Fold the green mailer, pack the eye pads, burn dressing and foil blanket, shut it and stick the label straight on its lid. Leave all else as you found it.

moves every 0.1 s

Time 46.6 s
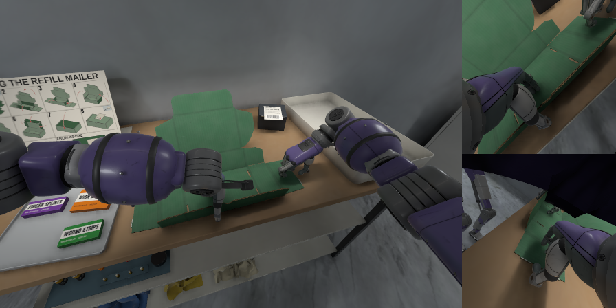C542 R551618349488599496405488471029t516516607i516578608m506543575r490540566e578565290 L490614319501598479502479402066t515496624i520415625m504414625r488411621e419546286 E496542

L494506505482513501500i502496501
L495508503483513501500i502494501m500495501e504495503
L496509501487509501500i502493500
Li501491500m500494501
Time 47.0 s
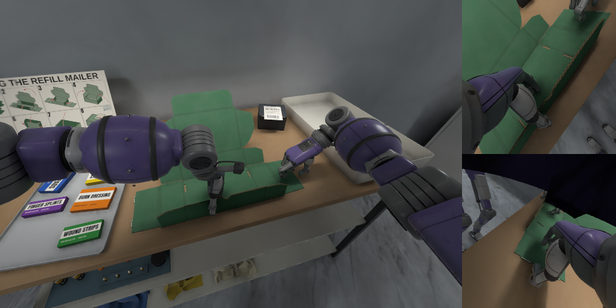C542 R551618348489599496405488471029t516516607i516578608m506543575r490540566e578566290 L489613320497594465489465407065t515495625i521417625m504414625r488411621e419542287 E496542

Li501490500
Li501489500m500493501
Li501488500m500492501
Lt499499500i501487500
R500501502 Lt499499499i501487499m500491501
R500501503 Li501486499
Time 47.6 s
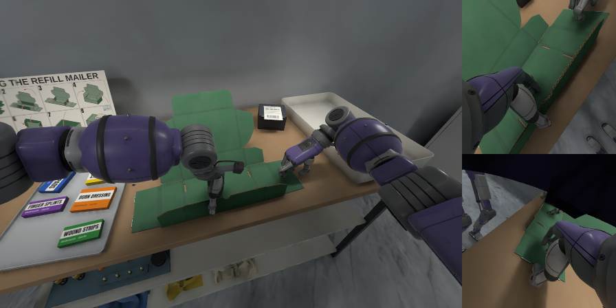C542 R551618349489599496405488471029t516516607i516578608m506543575r490540566e578565290 L489612320496593464489464407066t515495625i521415626m504413625r488411621e419542287 E496542

Lt499499499i501485499
Lm499491500
Li501484498
Li501483498m499491500
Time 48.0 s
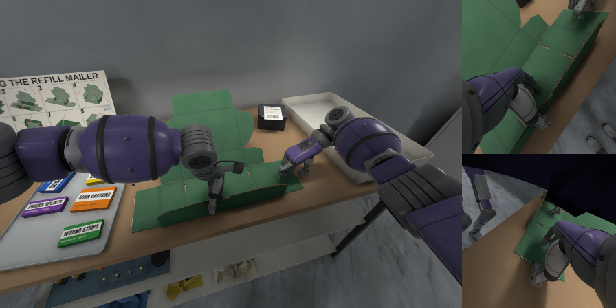C542 R551618349489599496405488471029t516516607i516578608m506543575r490540566e578565290 L489612320496593464488464407066t515494624i521415626m504412625r488411621e419542287 E496542

hold
R500503502 Li502483498m500491501
R499505502 Li502482498
R499506502 Lt500500501
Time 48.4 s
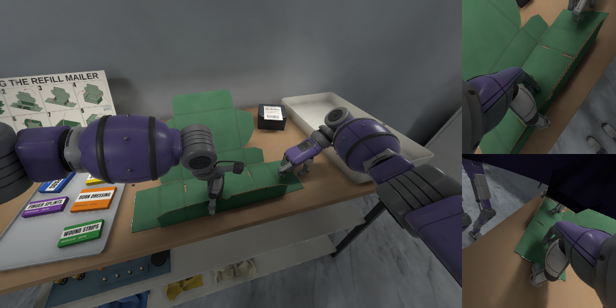C542 R550619349488599496405488471029t516516607i516578608m506543575r490540566e577565291 L489612320496593464488464407067t515494624i521414626m504411625r488411621e419542287 E496542

R499506503 Li502481497
R499506503
R499505503 Li502480497
hold
